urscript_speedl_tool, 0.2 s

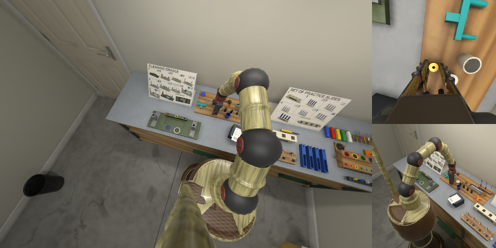R 257 981 534, 0 100 0, 6 0 100, 30. Base. Camera 1015, 0 92 39, 100 0 0

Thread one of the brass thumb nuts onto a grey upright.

speedl(in_tool([0.000, -0.002, -0.002, 0.00, 0.00, 0.00]), a=5)
rq_move(223)
set_base([0.000, 0.000, 0.00])
